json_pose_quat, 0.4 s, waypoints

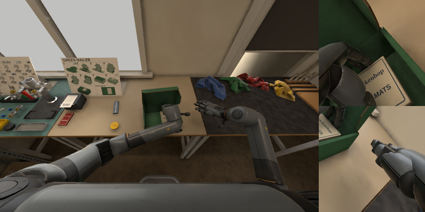R 472 -283 913, 10 3 -99, 90 42 10, 28, tips 58 103 74, 33 143 97, 6 152 102, -22 144 97. L 522 -63 850, 0 1 -100, -99 -14 0, 96, tips 17 10 123, 28 -99 125, 6 -106 124, -17 -99 121. Base. Head 0 52. Camera 125 0 1468, 61 0 -79, 0 -100 0
{"right": {"position": [0.472, -0.283, 0.913], "rotation": [0.032, 0.539, 0.841, 0.041], "gripper": 0.028, "thumb": [0.058, 0.103, 0.074], "index": [0.033, 0.143, 0.097], "middle": [0.006, 0.152, 0.102], "ring": [-0.022, 0.144, 0.097]}, "left": {"position": [0.522, -0.063, 0.850], "rotation": [0.001, -0.756, 0.655, 0.003], "gripper": 0.096, "thumb": [0.017, 0.010, 0.123], "index": [0.028, -0.099, 0.125], "middle": [0.006, -0.106, 0.124], "ring": [-0.017, -0.099, 0.121]}, "base": [0.000, 0.000, 0.000], "head": [-0.001, 0.908]}

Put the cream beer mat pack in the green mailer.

{"right": {"rotation": [0.032, 0.538, 0.841, 0.041], "thumb": [0.059, 0.103, 0.074], "index": [0.033, 0.142, 0.097], "ring": [-0.022, 0.143, 0.098]}, "left": {"position": [0.521, -0.063, 0.813], "rotation": [0.001, -0.756, 0.655, 0.001], "gripper": 0.080, "thumb": [0.018, 0.001, 0.125], "index": [0.027, -0.092, 0.127], "ring": [-0.017, -0.098, 0.121]}, "head": [-0.002, 0.908]}
